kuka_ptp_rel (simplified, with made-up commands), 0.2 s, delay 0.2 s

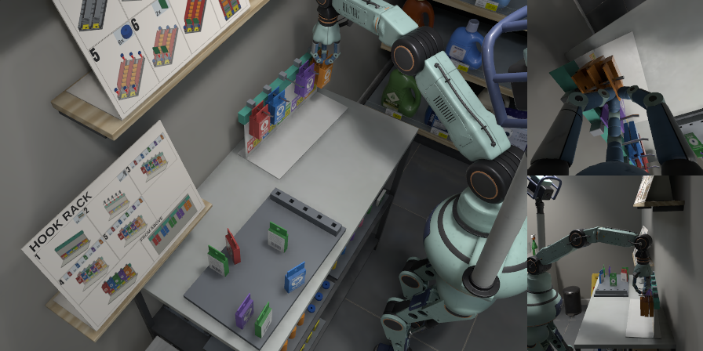R joints 25 52 41 1 83 -144, 606 -282 1070, -1 -2 -100, -49 87 -1, 3, tips 0 -8 146, 9 7 146, -8 3 145. Torso joints 307. Base. Camera 97 997 2184, 31 -53 -79, -87 -50 0

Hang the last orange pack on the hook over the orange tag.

GRIP(5.1)
